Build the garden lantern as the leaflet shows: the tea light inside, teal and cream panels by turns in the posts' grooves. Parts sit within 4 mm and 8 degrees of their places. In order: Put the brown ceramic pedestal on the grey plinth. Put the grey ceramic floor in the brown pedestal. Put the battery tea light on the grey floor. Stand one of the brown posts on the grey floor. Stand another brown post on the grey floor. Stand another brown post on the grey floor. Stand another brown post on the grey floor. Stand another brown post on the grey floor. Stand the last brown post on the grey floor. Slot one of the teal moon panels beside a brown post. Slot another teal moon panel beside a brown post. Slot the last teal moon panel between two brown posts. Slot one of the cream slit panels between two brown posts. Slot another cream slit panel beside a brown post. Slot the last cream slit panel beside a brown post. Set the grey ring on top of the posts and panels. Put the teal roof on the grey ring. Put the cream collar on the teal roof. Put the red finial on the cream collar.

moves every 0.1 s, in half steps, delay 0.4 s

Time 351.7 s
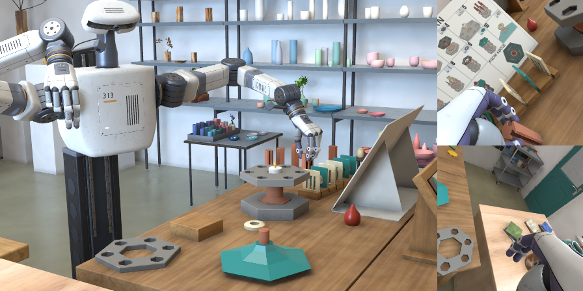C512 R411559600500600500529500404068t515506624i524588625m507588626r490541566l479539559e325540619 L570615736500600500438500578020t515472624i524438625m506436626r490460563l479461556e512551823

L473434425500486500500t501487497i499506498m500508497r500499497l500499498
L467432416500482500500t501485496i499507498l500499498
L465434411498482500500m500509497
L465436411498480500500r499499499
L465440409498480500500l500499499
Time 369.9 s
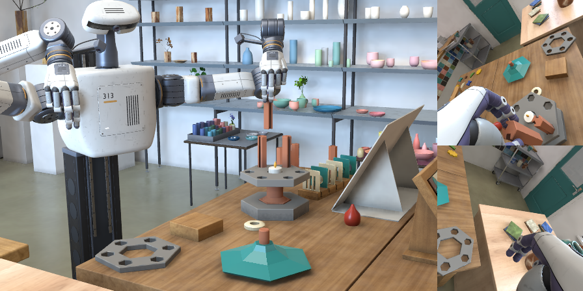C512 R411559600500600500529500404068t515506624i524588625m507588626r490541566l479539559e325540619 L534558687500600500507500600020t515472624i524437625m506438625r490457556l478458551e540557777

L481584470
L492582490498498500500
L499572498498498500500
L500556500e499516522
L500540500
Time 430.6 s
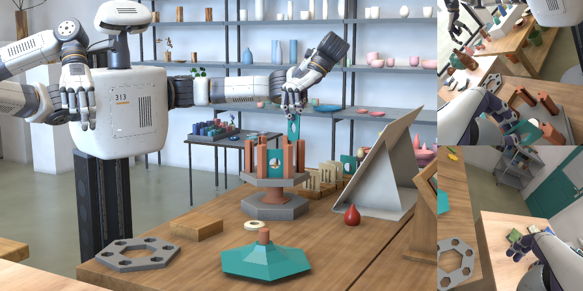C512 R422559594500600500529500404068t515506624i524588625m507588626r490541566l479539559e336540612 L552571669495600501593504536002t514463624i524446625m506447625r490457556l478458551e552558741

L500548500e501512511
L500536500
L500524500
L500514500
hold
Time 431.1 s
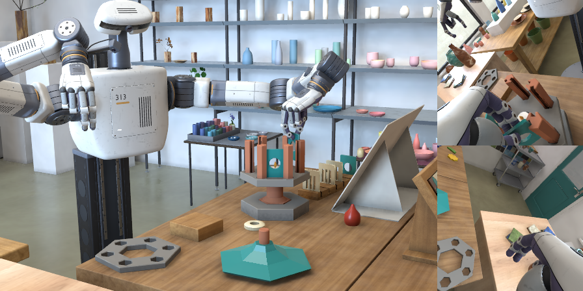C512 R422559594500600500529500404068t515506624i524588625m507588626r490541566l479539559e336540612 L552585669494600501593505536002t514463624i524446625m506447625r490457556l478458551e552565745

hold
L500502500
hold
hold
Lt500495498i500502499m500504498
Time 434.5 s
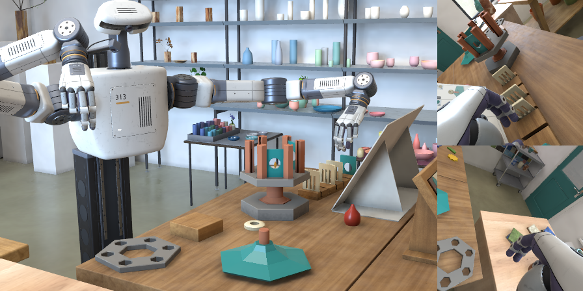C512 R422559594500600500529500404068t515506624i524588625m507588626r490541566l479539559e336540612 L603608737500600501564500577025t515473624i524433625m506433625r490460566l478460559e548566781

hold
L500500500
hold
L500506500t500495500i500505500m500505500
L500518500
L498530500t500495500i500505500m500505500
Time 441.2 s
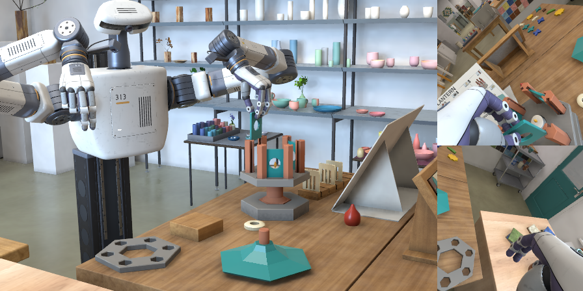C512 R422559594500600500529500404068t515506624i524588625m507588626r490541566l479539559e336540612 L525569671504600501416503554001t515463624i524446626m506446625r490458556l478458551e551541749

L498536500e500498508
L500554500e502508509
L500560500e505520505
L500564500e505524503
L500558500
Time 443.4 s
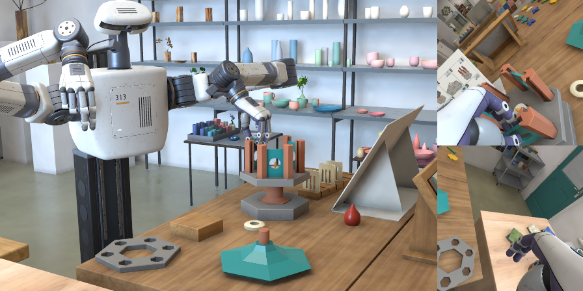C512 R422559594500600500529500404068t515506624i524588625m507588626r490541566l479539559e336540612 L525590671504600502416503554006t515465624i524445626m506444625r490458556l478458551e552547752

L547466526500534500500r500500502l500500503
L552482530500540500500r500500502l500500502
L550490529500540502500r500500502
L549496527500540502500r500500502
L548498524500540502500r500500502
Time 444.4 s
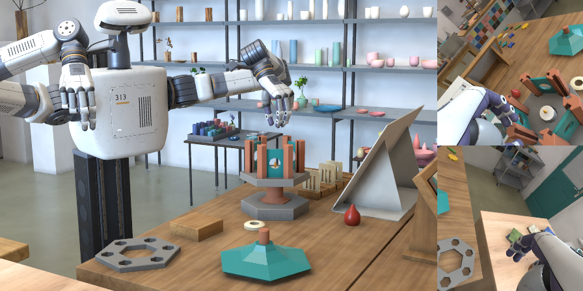C512 R422559594500600500529500404068t515506624i524588625m507588626r490541566l479539559e336540612 L541576680503600500446502584024t515473624i524434625m506433625r490460565l478460559e548552778

L542518523500540500500
L538524520500540500500
L534532519502540500500
L529538516502540500500
L526542513500540500500
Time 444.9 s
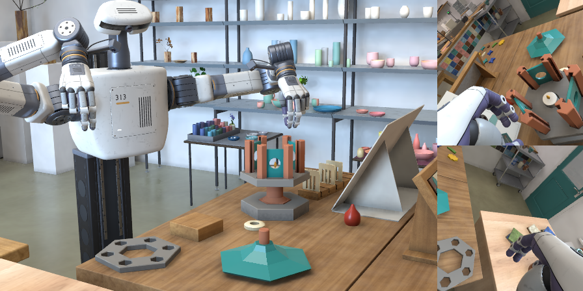C512 R422559594500600500529500404068t515506624i524588625m507588626r490541566l479539559e336540612 L552578686502600499477501597024t515473624i524434625m506433625r490460566l479461559e545556788

L522544512500540500500
L518546511500542500500e504500491
L516546508502542500500
L515548508502540500500
L516554508502540500500
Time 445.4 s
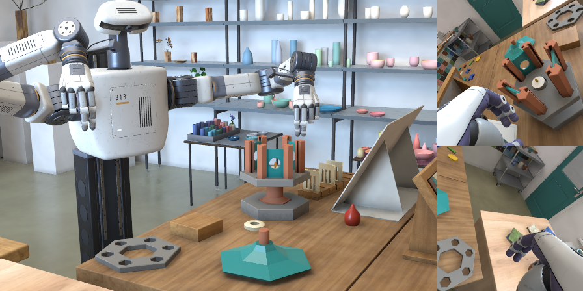C512 R422559594500600500529500404068t515506624i524588625m507588626r490541566l479539559e336540612 L560586690501600499511501599024t515473624i524434625m506433625r490460566l479461559e544558791

L518558509502540500500
L518558509500534500500
L518556509500528500500
L515546508500520500500
L511534507500512498500
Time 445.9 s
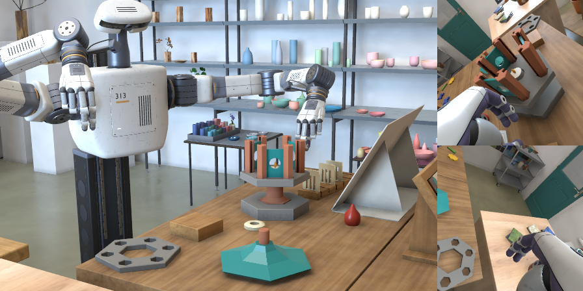C512 R422559594500600500529500404068t515506624i524588625m507588626r490541566l479539559e336540612 L564598693500600500545500589024t515473624i524434625m506433625r490460566l479461559e545559787

L505518503
hold
L500500500500500500500
hold
hold
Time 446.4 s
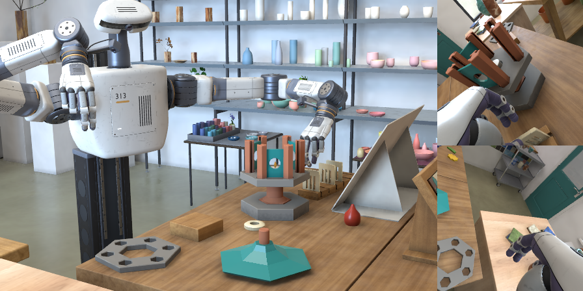C512 R422559594500600500529500404068t515506624i524588625m507588626r490541566l479539559e336540612 L568610695500600500563500577024t515473624i524434625m506433625r490460566l479461559e547562782

L500512500t500495500i500505500m500505500
L500524500501500502500e503498497
L500530500i500505500m500505500
L500528498t500496500i500505500m500505500
L500524500t500496500i500505500m500505500
L500518500i500506500m500505500
Lt500496500i500506500m500505500
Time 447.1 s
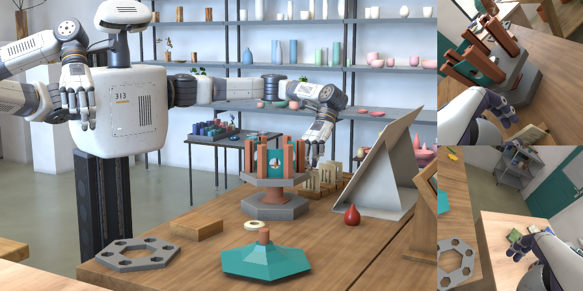C512 R422559594500600500529500404068t515506624i524588625m507588626r490541566l479539559e336540612 L568613695500600500564500577018t515470624i524437626m506437625r490460566l479461559e547562782

Lt500496500i500506500m500505500
Lt500496500i500505500m500506500
Lt500497499i499502499m500501499
Lt501492497i498504498m500502498r500499498l500500498
Lt501487495i498505497m499503497r500500497
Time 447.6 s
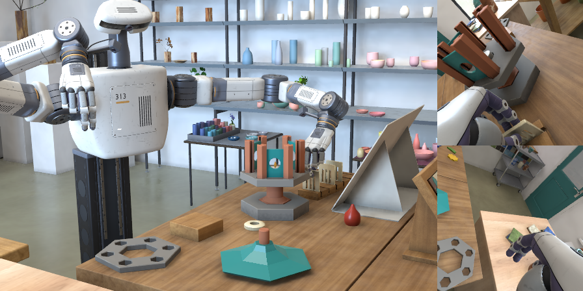C512 R422559594500600500529500404068t515506624i524588625m507588626r490541566l479539559e336540612 L568618695499600500564500577005t515465624i524445626m506444626r490460566l479461559e548563781

Li499503498l501500497
Li499503498r500500497
Lt502489497i499503498r500500497l501499497
L500492500i500503498r500500497
L500480500t502488496i500503498r500500497l500500498
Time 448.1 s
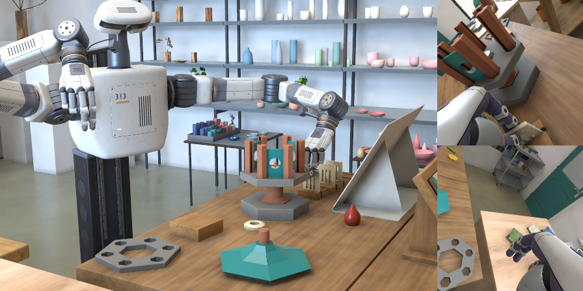C512 R422559594500600500529500404068t515506624i524588625m507588626r490541566l479539559e336540612 L568618695499600500564500577002t515465624i523448626m506447625r490460564l479461558e548563781

L499458498500498500500i500503498r500500497l500500498
L496436493500492500500i499503498l500500498
L493422486500482500500
L492424484500470500500i499502498r500499498l500499499
L492432482500462500500
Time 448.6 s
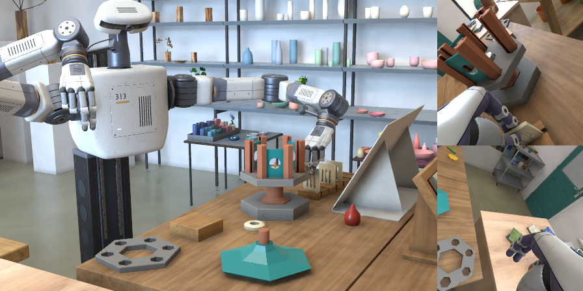C512 R422559594500600500529500404068t515506624i524588625m507588626r490541566l479539559e336540612 L568616695499600500564500577002t515464624i524448626m506447625r490460560l479460554e548563781

L492438482500460500500
L494444482498460500500i500502498r499498499l500499499
L494448484498460501500i500502498
L492448484498460501500
L492448484500460500500
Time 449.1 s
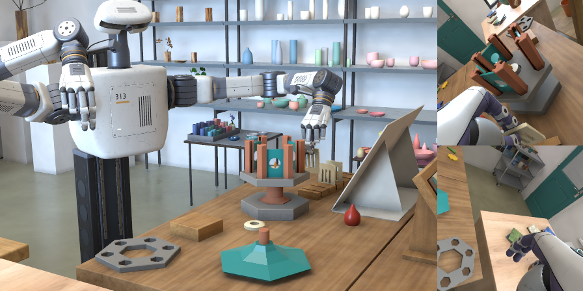C512 R422559594500600500529500404068t515506624i524588625m507588626r490541566l479539559e336540612 L567598691499600500545500589001t514464624i523449626m506446625r491459557l479459552e547560784

L492450484500460500500i499502498r500499500
L494450484500460500500e499482498
L492450484498460500500
L492448484498460500500
L490450481500460500500
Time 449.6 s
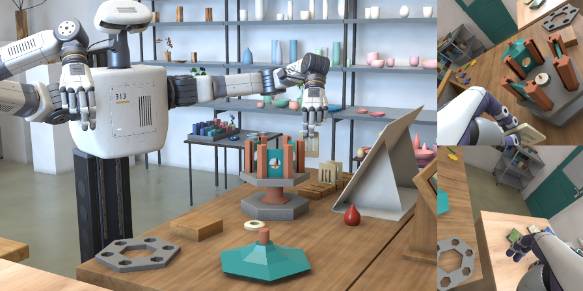C512 R422559594500600500529500404068t515506624i524588625m507588626r490541566l479539559e336540612 L565585687499600499512501599001t514464624i524449626m506446625r490458556l478458551e546558786

L491450477500460500500
L490454475500460500500
L487458470498460500500
L484464465498458500500
L482472458498460500500
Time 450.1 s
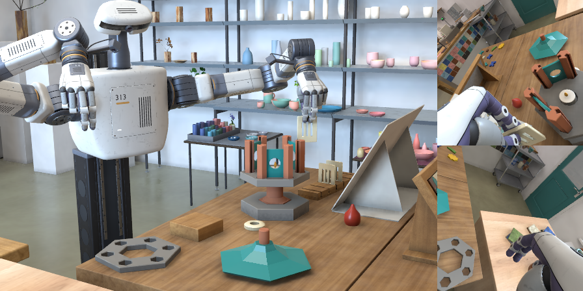C512 R422559594500600500529500404068t515506624i524588625m507588626r490541566l479539559e336540612 L563573683500600498478502598001t514464624i523449626m506446625r490457556l478458551e546554784

L481480454500460500500
L479492452500460500500e508470442
L478498447500458500500e506466435
L473504442500460500500
L474506440500464500500
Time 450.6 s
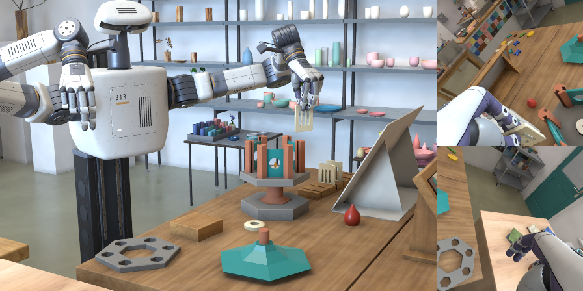C512 R422559594500600500529500404068t515506624i524588625m507588626r490541566l479539559e336540612 L560564674501600497446503584001t514464624i523449626m506446625r490457556l478458551e549548775

L475510442498470500500i499502498m500503499
L479510452498478500500i499502498
L484510465500486500500t503488496i500502498
L491508479i500503498
L496504491500498500500i500503498
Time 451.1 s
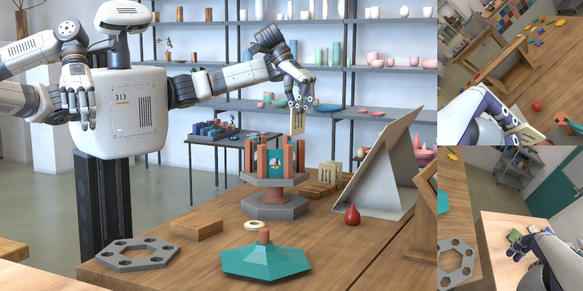C512 R422559594500600500529500404068t515506624i524588625m507588626r490541566l479539559e336540612 L554564661502600498422503562001t514464624i523449626m506446625r490457556l478458551e550541758

Li499502498
hold
hold
L500500500500498500500i500502498
L500500500499494498500i500502498
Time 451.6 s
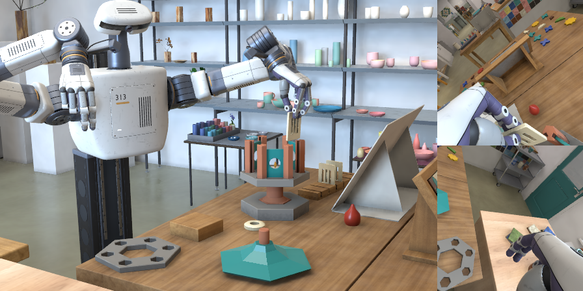C512 R422559594500600500529500404068t515506624i524588625m507588626r490541566l479539559e336540612 L551566654502600497416503555001t514464624i524449626m506445625r490457556l478458551e550539748

L500502500499490498500i500502498
L500502500499488498500i499502498
L500502500499488498500
L500500500499488498500
L499500498499490498500
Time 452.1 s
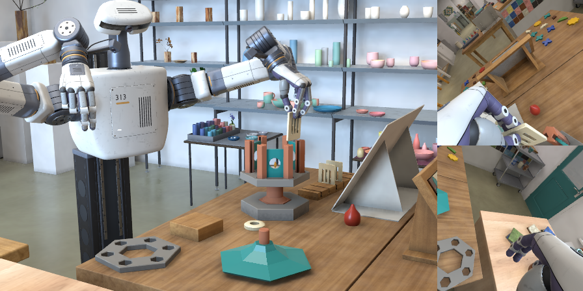C512 R422559594500600500529500404068t515506624i524588625m507588626r490541566l479539559e336540612 L551566654503600497415504553001t514464624i523449626m506445625r490457556l478458551e550539747

L498500500499490498500t504488496i500502498
L500504500499492498500i500502498
L500508500i500502498
L500512500t503489496i499502498e500498502
L500512500i499502498
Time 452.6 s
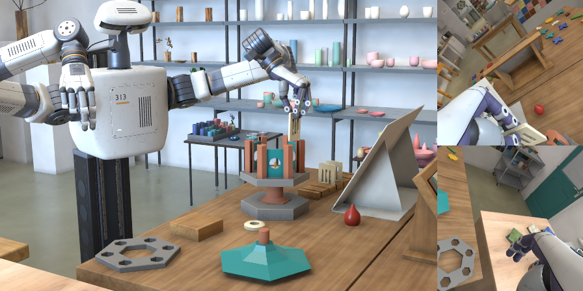C512 R422559594500600500529500404068t515506624i524588625m507588626r490541566l479539559e336540612 L551566654505600496410507544001t514464624i523449626m506445625r490457556l478458551e550538745

L500512500
L500512500
hold
hold
hold
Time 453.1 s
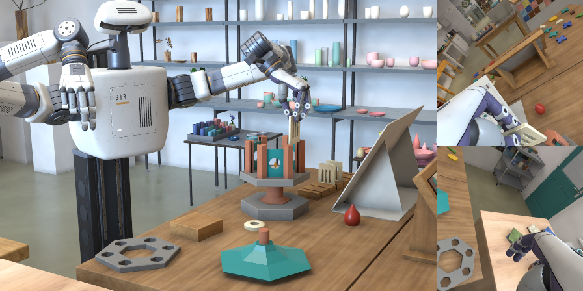C512 R422559594500600500529500404068t515506624i524588625m507588626r490541566l479539559e336540612 L551568654506600495409508542002t514464624i523449626m506446625r490457556l478458551e549538745

L500516500500498500500
L500536500
L500554500
L500560500
L500562500
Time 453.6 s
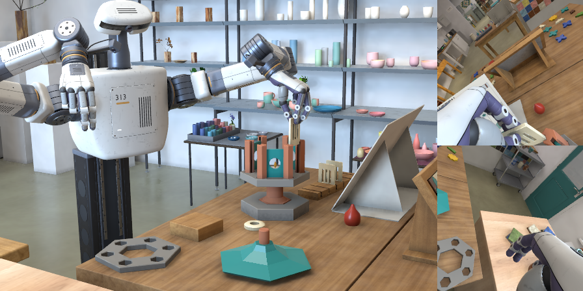C512 R422559594500600500529500404068t515506624i524588625m507588626r490541566l479539559e336540612 L551570654506600495409508541002t514464624i523449626m506446625r490457556l478458551e550539745

L500560502e504522501
L500548500e503516503
L500536500e503510505
L500524500
L500516500
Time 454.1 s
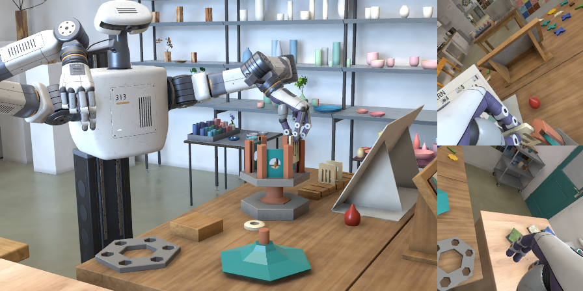C512 R422559594500600500529500404068t515506624i524588625m507588626r490541566l479539559e336540612 L551584654506600496409508541002t514464624i523449626m506446625r490457556l478458551e551544746

L500508500
hold
L500502500500500498500
hold
hold
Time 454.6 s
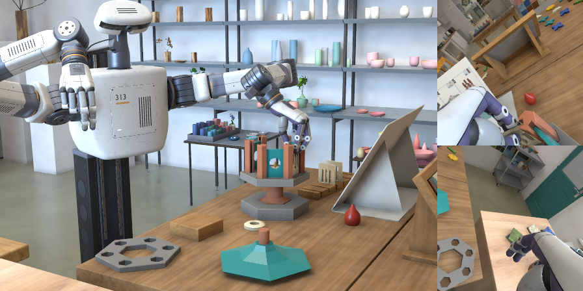C512 R422559594500600500529500404068t515506624i524588625m507588626r490541566l479539559e336540612 L551591654506600495409508541001t514464624i523449626m506446625r490457556l478458551e551547746

Lt502494498i500501499m500502499
L500500500t500499500i500499500m500501500
L500496500t500502500i500498501m500498500
L500490500t500504500i501492502m500495500
L500480500t501510500i500485501m500488500r500501502l500501501
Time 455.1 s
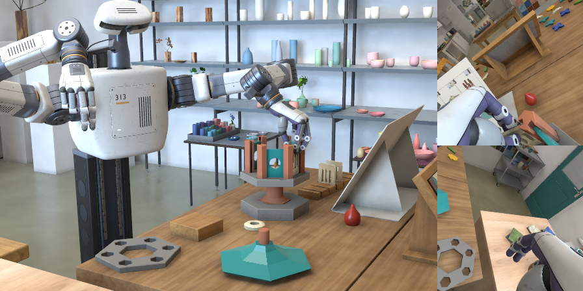C512 R422559594500600500529500404068t515506624i524588625m507588626r490541566l479539559e336540612 L551591654507600495409509541002t514464624i523449626m506446625r490457556l478458551e552547746

L500464500t501510500i499487499r500500504l501503503
L503444505500506500500t501504500i500489499r500501504l501502505
L505430512500512502500i501495499r500503504
L516434529500524502500r500502504
L524452545502534500500r500501505l500500502e500496576
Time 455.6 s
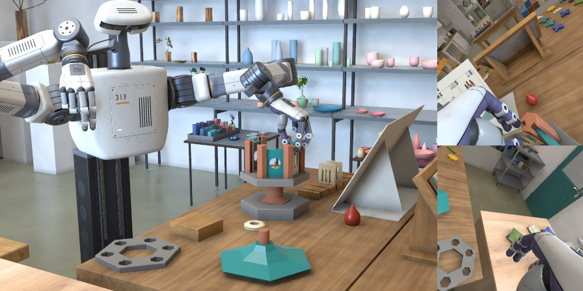C512 R422559594500600500529500404068t515506624i524588625m507588626r490541566l479539559e336540612 L551588654507600496409508541017t514472624i523440627m506438625r490458557l478459552e551546746

L532476555502540500500
L532492555501540502500r500500502l500500502
L530502553501540502500r500500501
L529506550500540500500l500500502
L526514546500542500500
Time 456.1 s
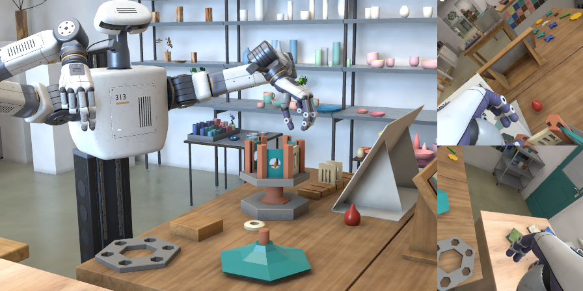C512 R422559594500600500529500404068t515506624i524588625m507588626r490541566l479539559e336540612 L554574660506600495418508557025t515473624i524433626m506433626r490460564l479461557e551543755

L524522543502542500500
L525530541502540500500
L523532539502540500500
L521534538502540500500
L521532538502542500500
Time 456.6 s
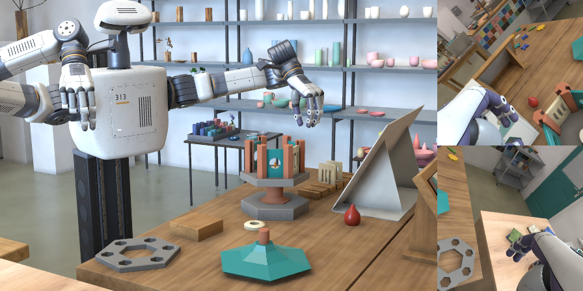C512 R422559594500600500529500404068t515506624i524588625m507588626r490541566l479539559e336540612 L561576673503600494443506582025t515473624i524433626m506433626r490460566l478461559e549550775

L521534538502542500500
L523534539502542500500
L521534538502540499500
L522534536502540499500
L521534538502542499500
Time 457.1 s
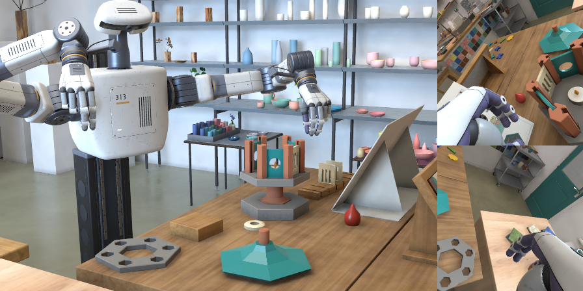C512 R422559594500600500529500404068t515506624i524588625m507588626r490541566l479539559e336540612 L567584682501600496474504596025t515473624i524433626m506433626r490460566l478461559e546555786

L521534538502542500500
L521534538502542500500
L521534538502540499500
L521536538502540499500
L521534538502540499500
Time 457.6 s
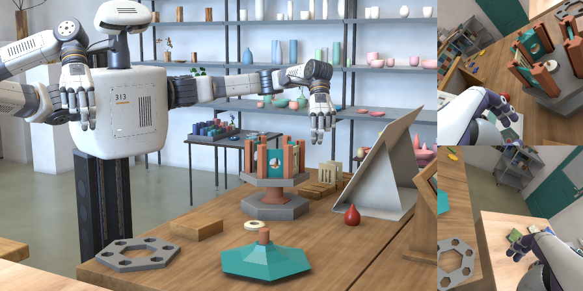C512 R422559594500600500529500404068t515506624i524588625m507588626r490541566l479539559e336540612 L572592692500600497509503600025t515473624i524433626m506433626r490460566l478461559e544558790

L524538543502542499500
Re500500500 L526542546500540498500e505500487
L525544548500534498500
L524538543500526498500
L520530536502518500500
